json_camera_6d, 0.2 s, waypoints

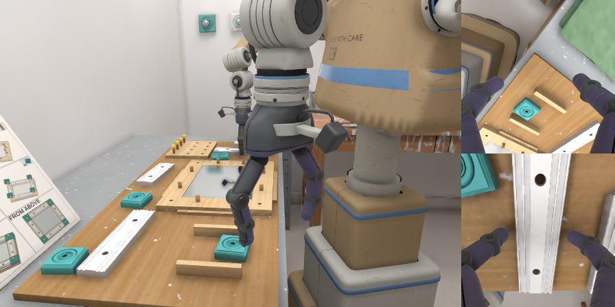R 47 -22 1165, 3 95 31, 19 -31 93, 67, tips 0 -42 146, 0 41 147. L 59 84 400, 3 95 31, -84 19 -51, 80, tips 0 48 146, 0 -48 146. Base. Camera 374, -3 -95 -30
{"right": {"position": [0.047, -0.022, 1.165], "rotation": [-0.981, -0.031, 0.192, 0.192, -0.306, 0.933], "gripper": 0.067, "thumb": [0.000, -0.042, 0.146], "index": [0.000, 0.041, 0.147]}, "left": {"position": [0.059, 0.084, 0.400], "rotation": [0.544, 0.244, -0.803, -0.839, 0.190, -0.510], "gripper": 0.080, "thumb": [0.000, 0.048, 0.146], "index": [0.000, -0.048, 0.146]}, "base": [0.000, 0.000, 0.000]}

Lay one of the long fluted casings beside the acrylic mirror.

{"right": {"position": [0.047, -0.016, 1.167], "rotation": [-0.981, -0.029, 0.191, 0.191, -0.306, 0.933], "gripper": 0.067, "thumb": [0.000, -0.042, 0.146], "index": [0.000, 0.041, 0.147]}, "left": {"position": [0.059, 0.084, 0.400], "rotation": [0.544, 0.244, -0.803, -0.839, 0.190, -0.510], "gripper": 0.080, "thumb": [0.000, 0.049, 0.146], "index": [0.000, -0.048, 0.146]}, "base": [0.000, 0.000, 0.000]}
